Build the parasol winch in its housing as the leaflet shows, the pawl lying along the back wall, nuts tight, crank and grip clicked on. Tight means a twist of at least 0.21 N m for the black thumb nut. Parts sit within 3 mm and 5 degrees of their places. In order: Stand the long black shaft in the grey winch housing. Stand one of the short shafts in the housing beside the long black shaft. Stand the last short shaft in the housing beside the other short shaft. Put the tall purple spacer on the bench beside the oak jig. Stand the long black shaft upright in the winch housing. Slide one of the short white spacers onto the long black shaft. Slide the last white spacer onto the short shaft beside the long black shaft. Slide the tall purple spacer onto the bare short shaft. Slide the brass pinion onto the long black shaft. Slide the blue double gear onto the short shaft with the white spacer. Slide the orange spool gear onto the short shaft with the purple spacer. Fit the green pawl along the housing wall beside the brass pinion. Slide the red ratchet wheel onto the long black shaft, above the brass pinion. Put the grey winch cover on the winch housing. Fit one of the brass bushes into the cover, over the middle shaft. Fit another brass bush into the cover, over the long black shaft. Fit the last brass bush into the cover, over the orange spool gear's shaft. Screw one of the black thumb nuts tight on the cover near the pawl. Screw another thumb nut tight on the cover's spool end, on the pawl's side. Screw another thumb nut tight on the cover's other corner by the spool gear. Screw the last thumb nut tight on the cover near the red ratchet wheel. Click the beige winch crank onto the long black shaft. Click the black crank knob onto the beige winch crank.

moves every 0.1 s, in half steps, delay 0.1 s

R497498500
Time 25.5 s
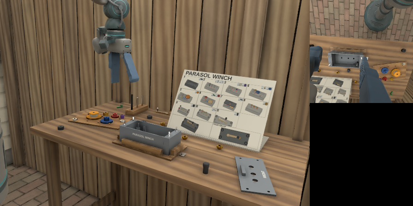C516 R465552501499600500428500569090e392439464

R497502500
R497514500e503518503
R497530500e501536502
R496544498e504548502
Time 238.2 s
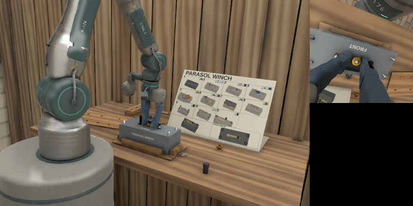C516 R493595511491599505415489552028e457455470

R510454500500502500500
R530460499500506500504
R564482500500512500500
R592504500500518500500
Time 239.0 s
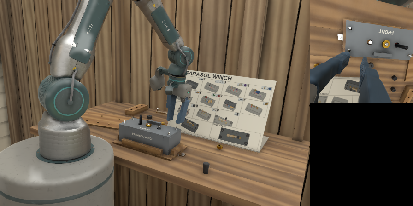C516 R521590511491599507427489567032e467458470

R608524498500522497500
R608526498500522497500
R608530498500520497500
R606534497500520497500
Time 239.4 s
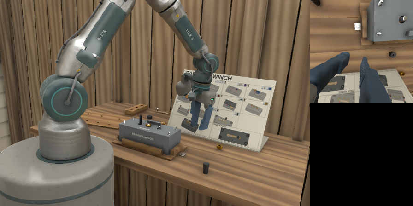C516 R545596511493599508438489578032e483467474

R593534497499518498500
R580530497500514497500
R556522499500510497500
R532514498500506497500
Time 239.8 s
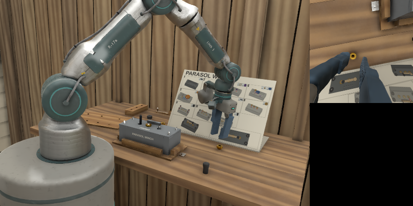C516 R564604510494599509448489585032e498478476

R513506500
hold
hold
hold
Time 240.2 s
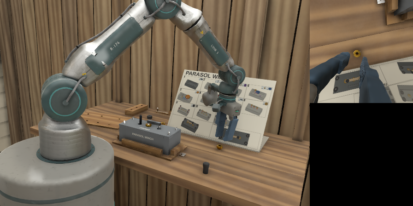C516 R567605510495599509450489586032e502481476

hold
hold
R496496501
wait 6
R494508499
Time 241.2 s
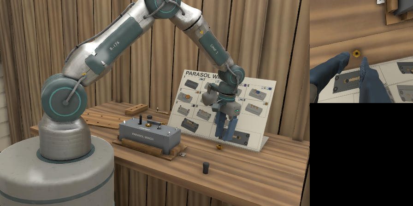C516 R567605510495599509450490586032e501481476

R490520498
R489536496
R489542496
R493536498
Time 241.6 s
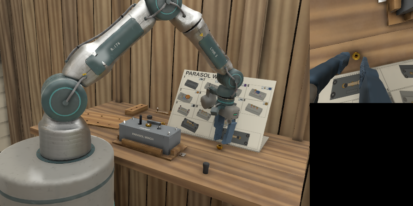C516 R566610510495599509449490586032e503482477

R496522498
R497508500
hold
hold
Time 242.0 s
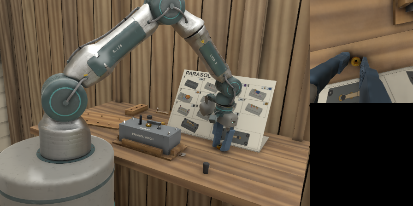C516 R565616510495599509450489586032e505485478

R497496500500500500487
hold
hold
hold
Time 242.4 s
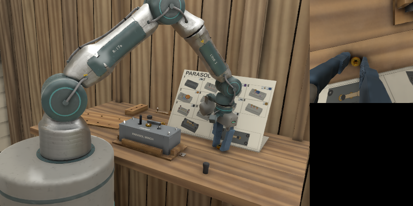C516 R565616510495599509450489586024e505485478

R498498501
hold
R497498500500500500497
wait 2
R496482501
R490466500500502500500
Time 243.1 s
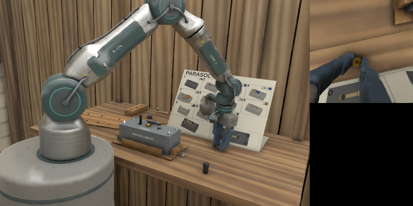C516 R565616510494599509450489586021e505485478

R465454505500510500500
R436452510500516500500
R413454513500522500500
R403458514500526500500
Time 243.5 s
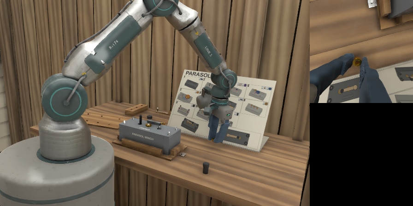C516 R558607511495599509455489589021e497478477

R399460515500526500500
R399460515500524500500
R398460513501522502500
R396458511500520503500
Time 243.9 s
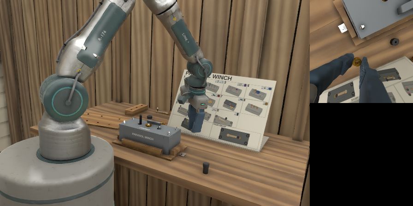C516 R537599514498599510473490596021e481466475

R395460510500518503500
R397460509501516502500
R398460507501514502500
R400460506500512503500
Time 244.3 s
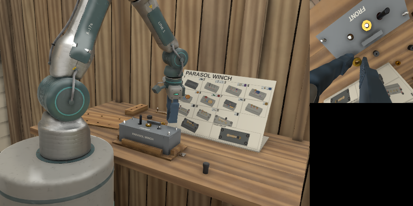C516 R516591516499599511487489599021e463457471

R407466506500510503500
R421470504500508503500
R446478503
R467486501501502502500
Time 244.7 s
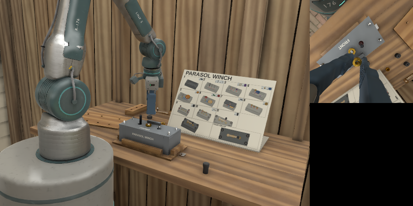C516 R496584517500599510495490599021e448452463

R484494500
R494496499
hold
hold
